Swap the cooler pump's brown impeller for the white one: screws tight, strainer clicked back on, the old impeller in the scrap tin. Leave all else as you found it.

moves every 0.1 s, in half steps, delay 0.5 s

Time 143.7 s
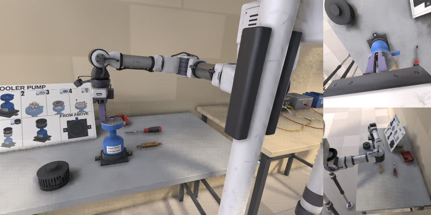C518 R445567414500600500482500598007e528516448

R501500502500548500500
R501500502500594500500
R501500502500622500500
R501500502500624500500
R500500500500624500500
R500500500499624498500e500500500
R500500500499624498500
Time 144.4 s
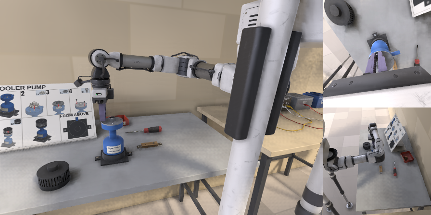C518 R445567414500600500492500600007e528515448

R501500502500624500500
R501500502502624499500
R501500502500624500500
R500500500500624500500
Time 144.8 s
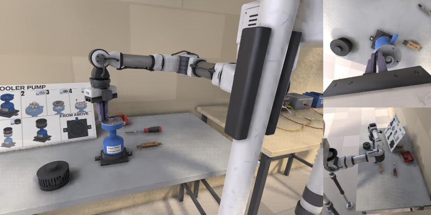C518 R445567414500600500569500572007e528514448

R500500500500622500500e500498500
R501500502499622498500
R501500502499624498500
R501500502502624499500
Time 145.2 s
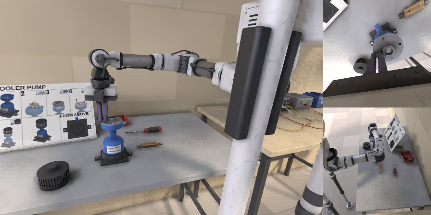C518 R445567414500600500600500494007e528513448

R501500502502624499500
R501500502500624500500
R501500502500624500500e503496501
R501500502502624499500
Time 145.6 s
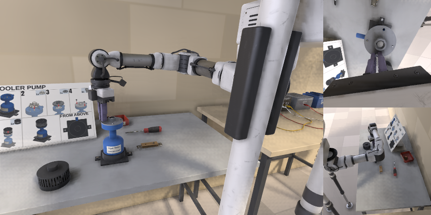C518 R445568414500600500561500421007e528512448

R501500502501624497500
R501500502499624498500
R501500502500624500500
R501500502502624499500
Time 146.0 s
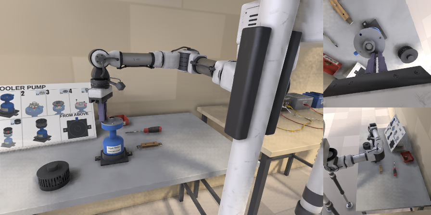C518 R445568414500600500480500402007e528509448

R501500502502624499500
R501500502500624500500e499492498
R501500502500616500504
R501500502499584498500
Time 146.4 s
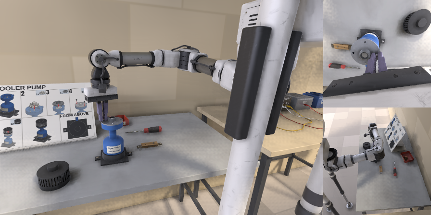C518 R445568414500600499413500451007e528508448

R501500502499546498500
R501500502500518500500
hold
hold
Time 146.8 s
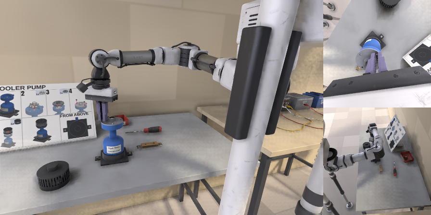C518 R445568414499600500406499534007e528505448

hold
hold
hold
R500500500502452499500
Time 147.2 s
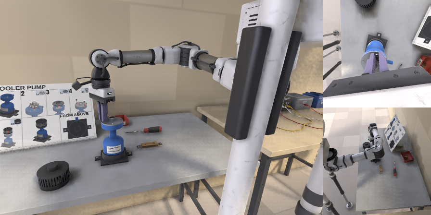C518 R445568414500600499428500569011e529504448

R499502498502402499500
R499502498500376500500
R500502500500376500500
R500500500500374500500
R500500500500374500500
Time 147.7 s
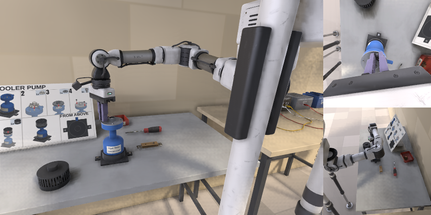C518 R445568414500600500426500568011e529504447

R500500500500374500500
R500500500500376500500
R500500500500374500500
R500500500500374500500
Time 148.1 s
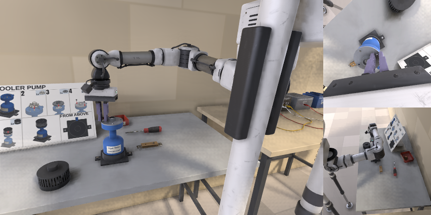C518 R445568414500600500400500491011e528506448

R500500500501374502500e498518501
R500500500498376501500
R500500500498376501500
R500500500500376500500
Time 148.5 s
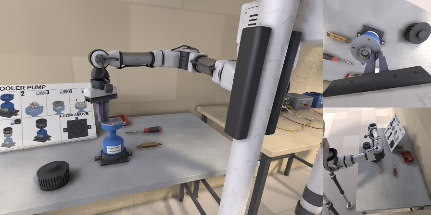C518 R445568414500600500443500418011e528508448

R500500500501374502500
R500500500500374500500
R500500500500374500500
R500500500500374500500
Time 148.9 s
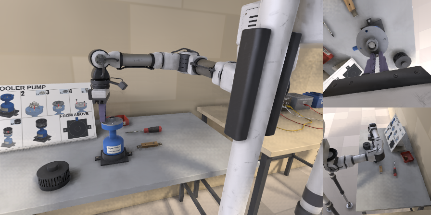C518 R445568414500600500526500403011e528511448

R500500500500374500500
R500500500500376500500
R500500500500376500500
R500500500500374500500
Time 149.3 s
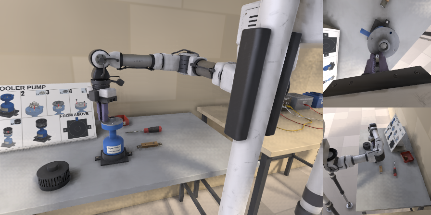C518 R445568414500600500591500458011e528512448

R500500500500374500500
R500500500500374500500
R500500500500376500500
R500500500500384500495
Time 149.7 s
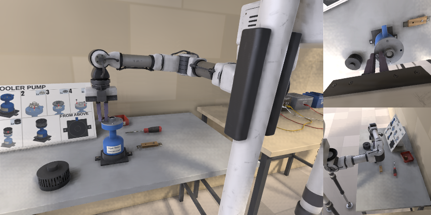C518 R445568414500600500591500542011e528513448

R500500500500424500500
R500500500500466500500
hold
hold
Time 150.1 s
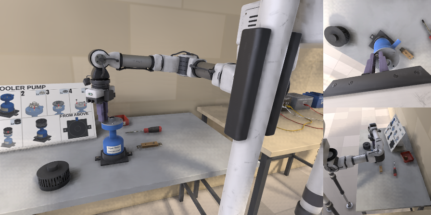C518 R445568414500600500526500597011e528514448

hold
R500500500500510500500
R500500500500548500500e497506499
R500500500500592500500
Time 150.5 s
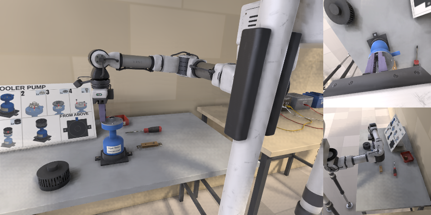C518 R445568414500600500481500598008e527515448

R500500500500618500500
R500500500500624500500
R500500500500624500500
R500500500500624500500
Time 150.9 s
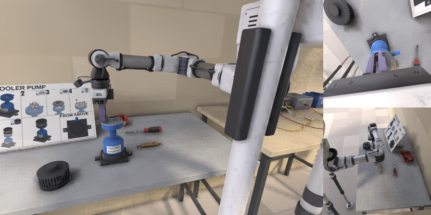C518 R445568414500600500486500599008e527515448

R500500500500624500500e500498500
R500500500500624500500
R500500500500624500500
R500500500500624500500
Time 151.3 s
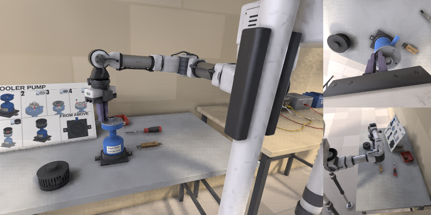C518 R445568414500600500561500579008e527515448

R500500500500624500500
R500500500500622500500e500498500
R500500500500622500500
R500500500500624500500
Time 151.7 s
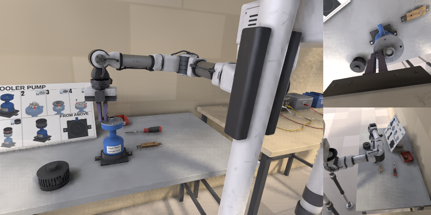C518 R445568414500600500600500505008e528514448

R500500500500624500500
R500500500500624500500
R500500500500624500500
R500500500499624498500
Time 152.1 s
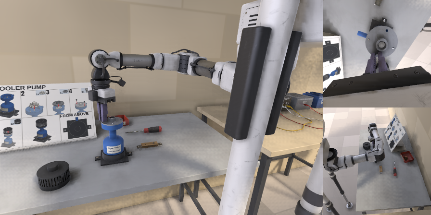C518 R445568414500600500570500428008e528512448

R500500500499624498500e496496497
R500500500500624500500
R500500500500624500500
R500500500500624500500
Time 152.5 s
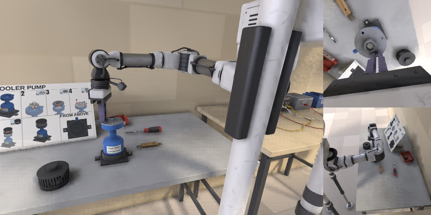C518 R445568414499600500491500400008e528510448

R500500500500624500500
R500500500502622499500
R500500500499622498500e499490498
R500500500500618500504
